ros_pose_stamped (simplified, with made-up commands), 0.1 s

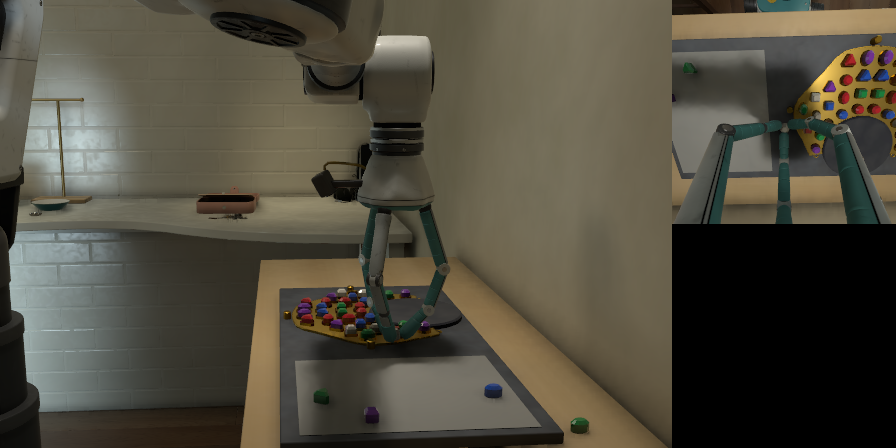R 488 46 38, 0 0 -100, 40 92 0, 11, tips 0 -10 199, 11 6 199, -10 6 199. Base. Camera 468 -741 301, -6 98 -17, 100 6 0
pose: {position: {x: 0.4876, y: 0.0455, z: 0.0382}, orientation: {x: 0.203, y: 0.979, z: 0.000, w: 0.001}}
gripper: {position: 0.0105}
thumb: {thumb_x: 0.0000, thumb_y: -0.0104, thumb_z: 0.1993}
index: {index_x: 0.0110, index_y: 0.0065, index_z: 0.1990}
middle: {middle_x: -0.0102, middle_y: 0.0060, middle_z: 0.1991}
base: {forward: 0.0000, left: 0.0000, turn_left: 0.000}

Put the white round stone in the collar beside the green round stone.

pose: {position: {x: 0.4856, y: 0.0598, z: 0.0496}, orientation: {x: 0.144, y: 0.990, z: 0.001, w: 0.000}}
gripper: {position: 0.0000}
thumb: {thumb_x: 0.0000, thumb_y: -0.0078, thumb_z: 0.1979}
index: {index_x: 0.0074, index_y: 0.0047, index_z: 0.1972}
middle: {middle_x: -0.0064, middle_y: 0.0034, middle_z: 0.1977}
base: {forward: 0.0001, left: -0.0002, turn_left: 0.000}
